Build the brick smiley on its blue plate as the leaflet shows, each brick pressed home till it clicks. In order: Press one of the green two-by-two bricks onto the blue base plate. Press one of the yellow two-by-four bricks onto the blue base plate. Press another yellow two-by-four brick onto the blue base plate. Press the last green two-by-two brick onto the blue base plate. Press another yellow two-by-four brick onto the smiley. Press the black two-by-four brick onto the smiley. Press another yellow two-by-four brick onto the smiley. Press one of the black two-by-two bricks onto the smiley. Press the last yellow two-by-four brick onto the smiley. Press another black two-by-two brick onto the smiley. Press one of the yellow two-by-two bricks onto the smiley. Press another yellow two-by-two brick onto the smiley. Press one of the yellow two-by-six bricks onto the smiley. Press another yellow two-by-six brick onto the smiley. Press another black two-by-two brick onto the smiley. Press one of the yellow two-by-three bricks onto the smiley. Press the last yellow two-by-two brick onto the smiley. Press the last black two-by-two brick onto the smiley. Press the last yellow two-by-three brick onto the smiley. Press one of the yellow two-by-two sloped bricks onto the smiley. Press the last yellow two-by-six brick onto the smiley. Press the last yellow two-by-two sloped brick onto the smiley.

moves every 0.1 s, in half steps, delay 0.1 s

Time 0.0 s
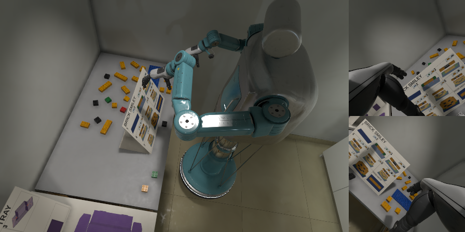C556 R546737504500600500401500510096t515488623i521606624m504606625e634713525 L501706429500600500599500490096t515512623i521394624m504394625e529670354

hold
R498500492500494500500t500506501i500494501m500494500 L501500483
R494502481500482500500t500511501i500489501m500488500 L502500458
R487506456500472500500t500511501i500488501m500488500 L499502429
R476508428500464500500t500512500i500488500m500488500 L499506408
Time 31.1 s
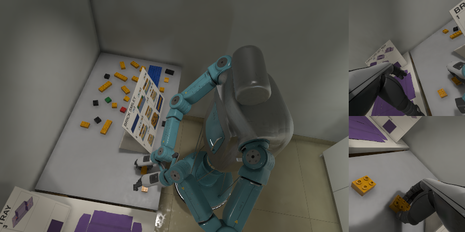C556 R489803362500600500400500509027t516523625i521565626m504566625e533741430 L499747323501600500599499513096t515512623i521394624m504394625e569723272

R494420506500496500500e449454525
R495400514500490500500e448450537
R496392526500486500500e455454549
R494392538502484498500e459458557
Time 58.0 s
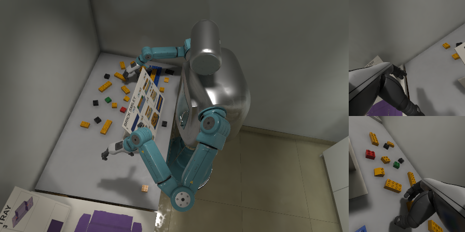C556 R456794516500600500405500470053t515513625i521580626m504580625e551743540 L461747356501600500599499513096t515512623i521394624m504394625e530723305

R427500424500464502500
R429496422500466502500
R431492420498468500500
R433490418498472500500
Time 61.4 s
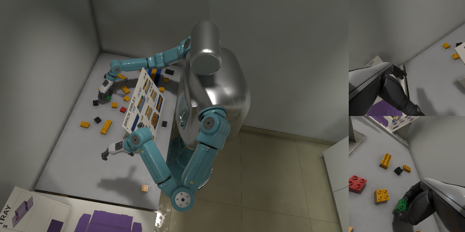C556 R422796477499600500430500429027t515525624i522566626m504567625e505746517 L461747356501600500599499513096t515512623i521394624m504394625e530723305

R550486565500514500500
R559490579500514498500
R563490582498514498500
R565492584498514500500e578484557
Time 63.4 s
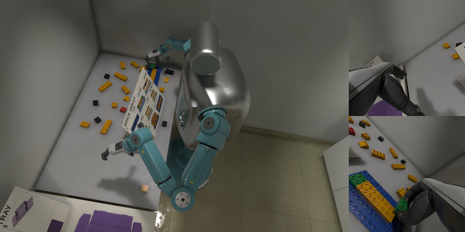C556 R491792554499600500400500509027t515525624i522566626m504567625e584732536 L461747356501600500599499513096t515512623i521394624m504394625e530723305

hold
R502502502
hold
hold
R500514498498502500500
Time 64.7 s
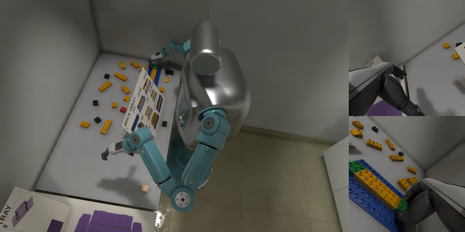C556 R495800557499600500401499517027t515525624i522566626m504567625e585735532 L461747356501600500599499513096t515512623i521394624m504394625e530723305

R500504500t503523493i499483494m500492497
R500508500500502500500t503524493i499482494
R500512500t503525493
R502514498
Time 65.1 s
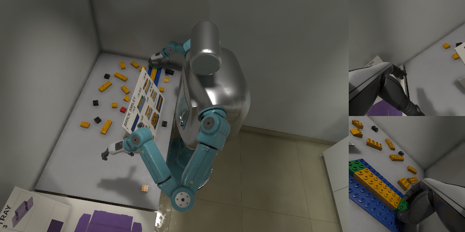C556 R495801557498600500402498517026t515525624i522565626m504566625e585736531 L461747356501600500599499513096t515512623i521394624m504394625e530723305

R504518498
R504520500
R504518500
hold
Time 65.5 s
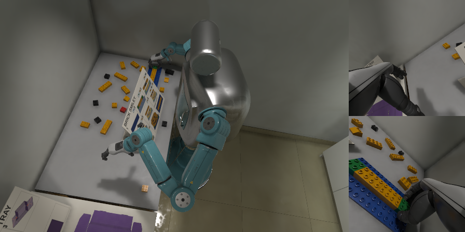C556 R495802557498600500402498518026t515525624i522565626m504566625e585736531 L461747355501600500599499513096t515512623i521394624m504394625e530723305

hold
R502508500t502519495i499487496m500494498
R500502500t501507499i499496499m500498500
R500500500t500499500i500501500m500501500
R500496500t500499500i500501500
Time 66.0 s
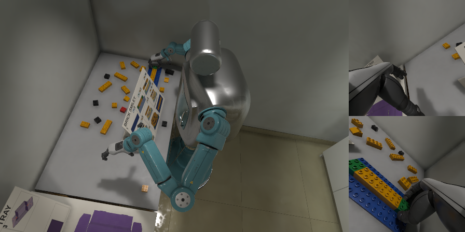C556 R494801557498600500402498518027t515524624i522565626m504567625e585736531 L461747356501600500599499513096t515512623i521394624m504394625e530723305

R500478498500502500500t500499500i500502500m500502500
R498460498500506502500t500498500i500502500m500502500
R494462500500516502500t500495500i500507500m500506500
R490474501500526500500t501490500i500512500m500511500
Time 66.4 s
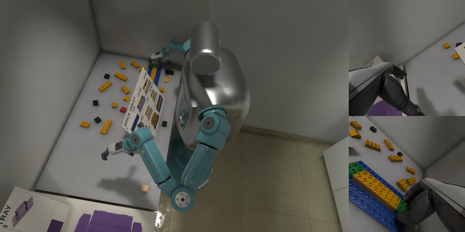C556 R494797556498600500402498519031t514522625i522568626m504569625e586735531 L461747356501600500599499513096t515512623i521394624m504394625e530723305

R484482503500534500500t501492500
R482488503500538500500
R478490505500540498500
R476494505500540498500m500501500
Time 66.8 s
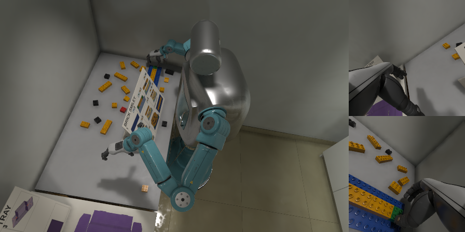C556 R492793557498600500409498541051t515514625i522579626m504579625e584742525 L461747356501600500599499513096t515512623i521394624m504394625e530723305

R474494504500540500500
R474496504500540500500
R472494506502538500500
R470496506502538498500
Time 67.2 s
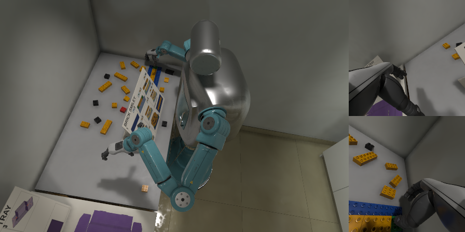C556 R486791558498600500425499566052t515513625i522580626m504580625e574751519 L461747356501600500599499513096t515512623i521394624m504394625e530723305

R470496506500538498500
R470498506500540500500
R470498506500540500500
R468498504500538498500
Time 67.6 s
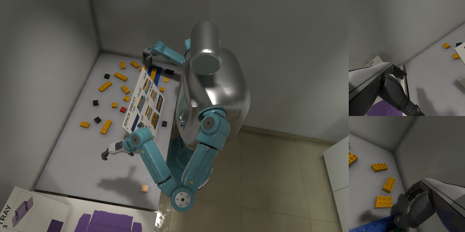C556 R480791559499600501447499585052t515513625i522580626m504580625e562758515 L461747356501600500599499513096t515512623i521394624m504394625e530723305

R468498506500538498500
R468498506500538500500
R470496506500538500500
R470496506500538498500
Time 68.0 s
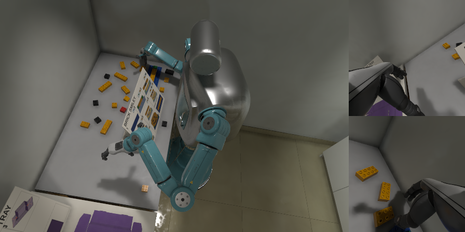C556 R474790561499600500473500596052t515513625i522580626m504580625e547761512 L461747356501600500599499513096t515512623i521394624m504394625e530723305

R470498506500540498500
R468498506502540500500
R470498506502538500500
R470498506500538500500
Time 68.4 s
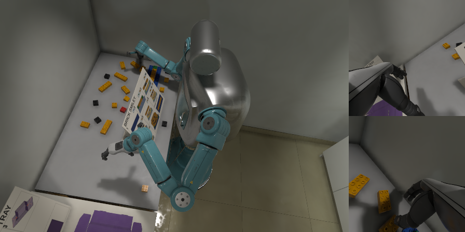C556 R467790562500600500502500600052t515513625i522580626m504580625e532761509 L461747356501600500599499513096t515512623i521394624m504394625e530723305

R472500506500538500500
R472500506500540500500
R474502506500540500500
R474502506500538500500
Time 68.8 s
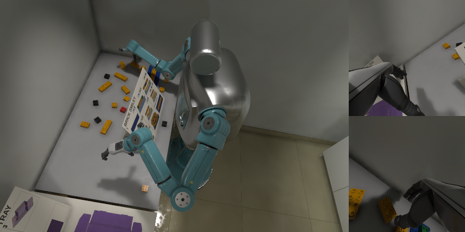C556 R461789563500600500530500595052t515513625i522580626m504580625e518757508 L461747356501600500599499513096t515512623i521394624m504394625e530723305

R478506503500536500500
R482510503500534500500
R488514503500528500500
R494514502500520500500
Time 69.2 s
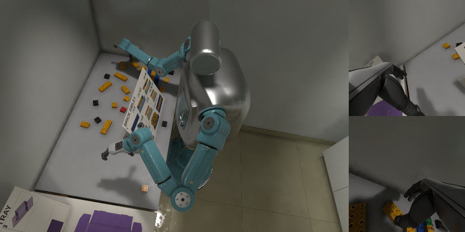C556 R457791564500600500555500584052t515513625i522580626m504580625e507752507 L461747356501600500599499513096t515512623i521394624m504394625e530723305

R498510500500512500500
hold
hold
hold
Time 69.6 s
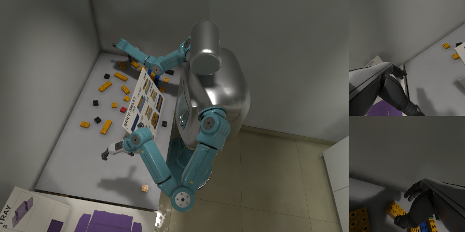C556 R456793564501600500563500578052t515513625i522580626m504580625e503749507 L461747356501600500599499513096t515512623i521394624m504394625e530723305

R502524498t500506500i500495500m500495500
R504548496
R504550496i500494500
R502538498t500504500i500494500m500495501
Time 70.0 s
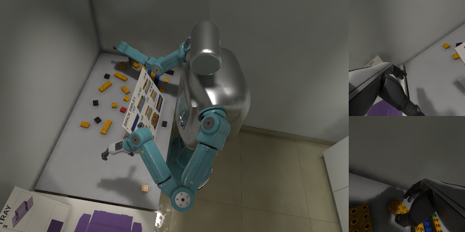C556 R456799563501600500563500578044t515517625i522576626m504576625e504750507 L461747356501600500599499513096t515512623i521394624m504394625e530723305

R500524500t500504500i500493500
R500512500t500504500i500493500m500495500
Rt500505500i500493500m500494500
Rt500505500i500493500m500494500
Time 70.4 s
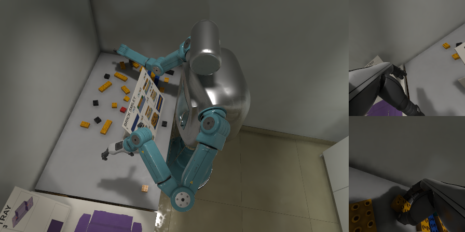C556 R457803563501600500563500578033t515522625i522568626m504571626e504750507 L461747356501600500599499513096t515512623i521394624m504394625e530723305

Rt499500500i500498500m500494500
Rm500494499
Rt500506499i499494498m500498499
Rt501514498i499491498m500498499
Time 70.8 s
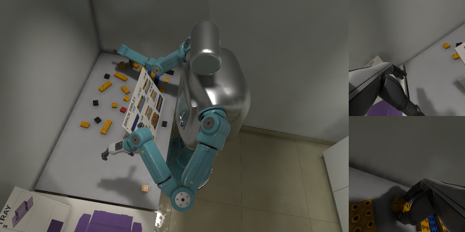C556 R457803563500600500563500578030t515521625i522565626m504565626e504750507 L461747356501600500599499513096t515512623i521394624m504394625e530723305

Rt502520495i499488496m500497498
Ri499488496m500496498
Rt502519495i499486496m500494498
R500486500
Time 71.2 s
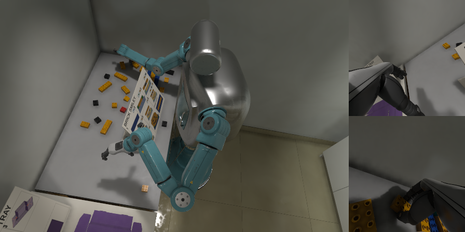C556 R457803563500600500563500578027t515524624i521565626m504566625e504750507 L461747356501600500599499513096t515512623i521394624m504394625e530723305

R498462500
R500452500500490502500
R504462500500478502500
R510478497500468500500
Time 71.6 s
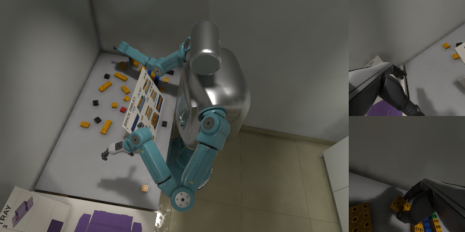C556 R456796563499600500559500581027t515524625i521564626m504565625e505751506 L461747356501600500599499513096t515512623i521394624m504394625e530723305

R514486495500464498500
R518490493500460500500e556526505
R522490493500460500500e563524508
R526492494500460500500
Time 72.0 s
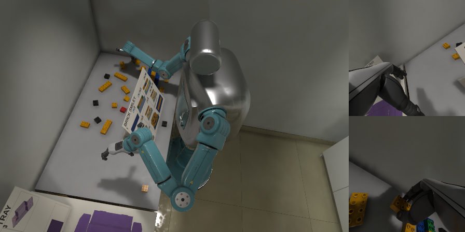C556 R460793562500600500535500594027t515524625i521564626m504565625e514756506 L461747356501600500599499513096t515512623i521394624m504394625e530723305

R526494492500462500500
R526496492500462500500
R528494492500460500500
R530494492498460500500
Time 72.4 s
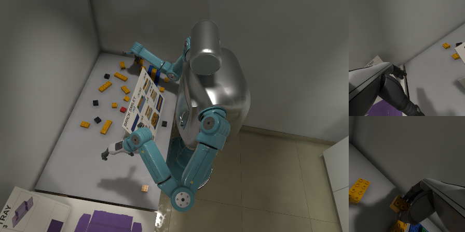C556 R465792561500600500507500600027t515524625i521564626m504565625e528760508 L461747356501600500599499513096t515512623i521394624m504394625e530723305

R530496492498462500500
R528496492500462500500
R530496492500462500500
R530496492500462500500
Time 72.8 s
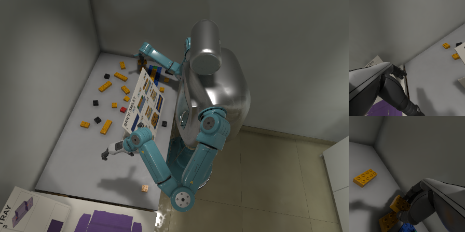C556 R471791559500600500478500598027t515524625i521564626m504565625e541762509 L461747356501600500599499513096t515512623i521394624m504394625e530723305

R530496492500460500500
R530496492500460500500t501518496
R530496492498460500500
R530496492498462500500e566478524
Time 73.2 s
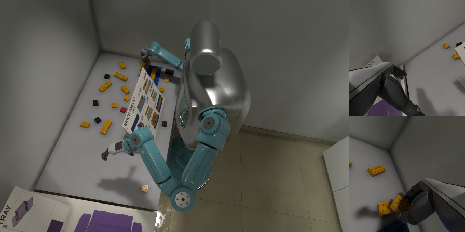C556 R477790557500600500451500587027t515523625i521564626m504565625e555760512 L461747356501600500599499513096t515512623i521394624m504394625e530723305

R530496492500462500500
R530496492500462500500
R530496492498460500500
R528498492498460500500
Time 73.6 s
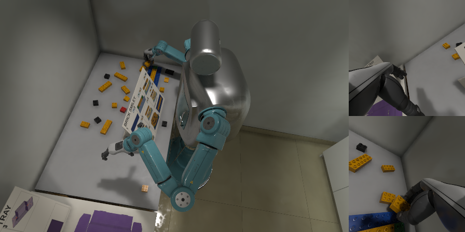C556 R484789555500600500428500570027t515523625i521564626m504565625e568755517 L461747356501600500599499513096t515512623i521394624m504394625e530723305

R528498492500462500500
R526500492500462500500
R526502492498460500500
R524506495498462500500
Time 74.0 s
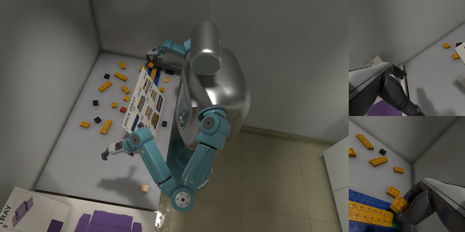C556 R489788554500600500411500546027t515523625i521564626m504565625e579747522 L461747356501600500599499513096t515512623i521394624m504394625e530723305

R520508495500464502500
R514510495500468500500
R510514497500474500500
R504512500498484500500
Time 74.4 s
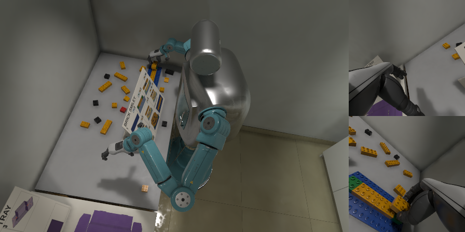C556 R493790553500600500403500522027t515523625i521564626m504565625e585739527 L461747356501600500599499513096t515512623i521394624m504394625e530723305

R502508500
hold
R500500500500500500500
hold
R500502500
R500514500
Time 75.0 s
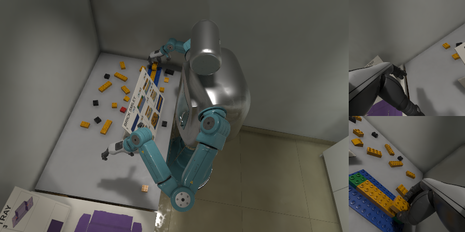C556 R493792553500600499402500518027t515523625i521564626m504565625e585738529 L461747356501600500599499513096t515512623i521394624m504394625e530723305

R500524498502498500500
R498520498
R500510500
R500504500m501496499
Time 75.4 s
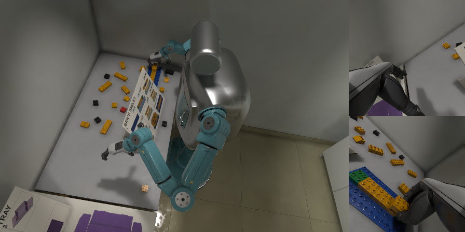C556 R493795552500600500401500517027t515523625i521564626m504565625e585739528 L461747356501600500599499513096t515512623i521394624m504394625e530723305

hold
hold
hold
R500502500
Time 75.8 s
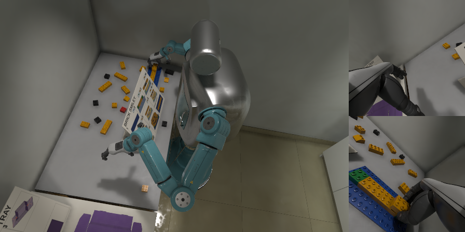C556 R493796552500600500401500517027t514523625i521564626m504566626e585739528 L461747356501600500599499513096t515512623i521394624m504394625e530723305

R500506500498500500500
R500508500
R500510500
hold
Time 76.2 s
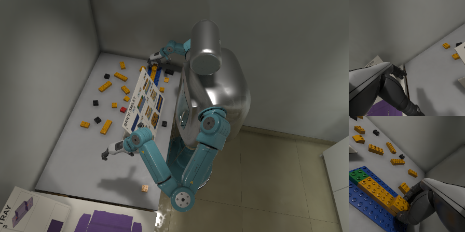C556 R493796552500600499401500517027t514523625i521564626m504565626e585739528 L461747356501600500599499513096t515512623i521394624m504394625e530723305

hold
R504520500t502523494i500485495m500495498
R506530500t504533488i499478491m500491496
R506528500t504536486i499476490m500490496
Rm500489496
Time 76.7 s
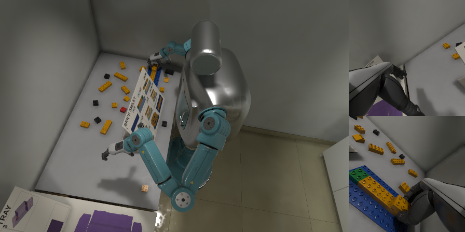C556 R493797552499600500401499517026t514523625i521563626m504565625e585739528 L461747355500600500599499513096t515512623i521394624m504394625e530723305

hold
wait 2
R502508500t502519495i500488496m500495498
R500500500t500500501i500499500m500499500
R498498500t500499500i500501500m500501500
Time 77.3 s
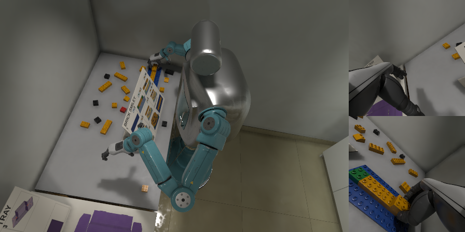C556 R493798552499600499401499517026t514523624i521563626m504565625e585739528 L461747355501600500599499513096t515512623i521394624m504394625e530723305

R500492500t500499500i500502500m500502500
R500474500500500502500t500499499i500502500m500502500
R500458500500502502500i500502500m500503500
R502456500500514502500t501493500i500510500m500508500
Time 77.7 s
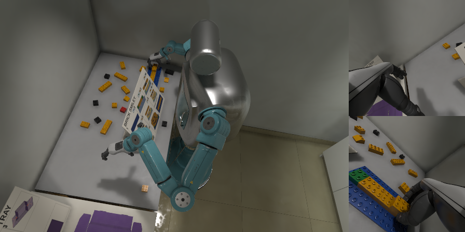C556 R493795552500600499401500517031t514520624i521566626m504567625e585739528 L461747356501600500599499513096t515512623i521394624m504394625e530723305

R506466500500526500500t501490500i500515499m500513500
R512470499500532500500t501494500i500512499
R516470501500536500500
R520474501500538500500
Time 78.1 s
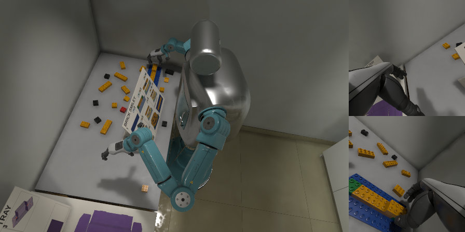C556 R494787552499600499405499532051t515513624i521579625m504578625e587740525 L461747356501600500599499513096t515512623i521394624m504394625e530723305

R522478501500538500500
R522480501500538500500
R522482499500538498500
R524486499500536498500e503510476
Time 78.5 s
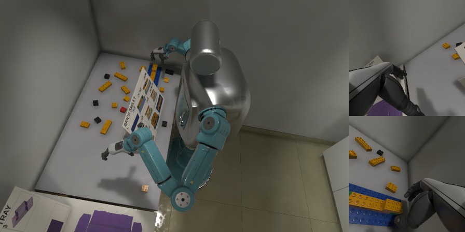C556 R499782553498600499418499557053t515513624i521580625m504580625e588744516 L461747356501600500599499513096t515512623i521394624m504394625e530723305

R526490500500536498500e509500487
R528494500500538498500e512494495
R526496500500538500500e510494497
R526498500500536500500e508494498
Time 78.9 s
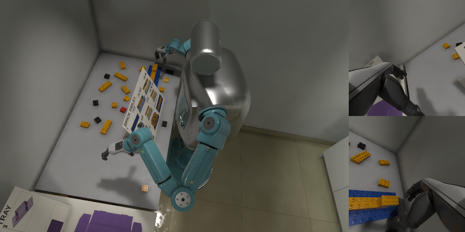C556 R504780553499600500437500577053t515513624i521580625m504580625e589745513 L461747356501600500599499513096t515512623i521394624m504394625e530723305

R526500500500536498500e506496500
R526504500500538498500e504496502
R526508500500538498500e502496504
R526510500500538498500e502498504
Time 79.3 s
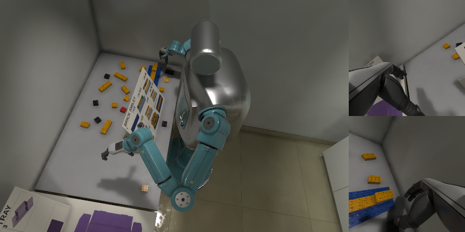C556 R510780553499600500460500592053t515513624i521580625m504580625e591744512 L461747356501600500599499513096t515512623i521394624m504394625e530723305

R526512500500538500500e500500504
R526516500500536500500e496508494
R526520500500536498500e494510494
R524524499500538498500e492506500
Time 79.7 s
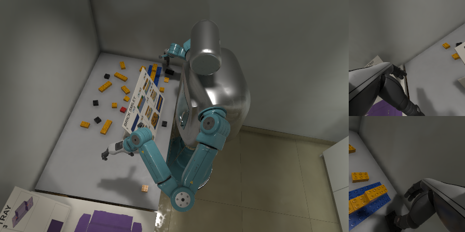C556 R516782553499600500486500599053t515513624i521580625m504580625e591745512 L461747356501600500599499513096t515512623i521394624m504394625e530723305

R520526501500538500500e490502507
R518530501500536500500e490504507
R516530501500532498500e486512497
R512528501500526498500e483518489
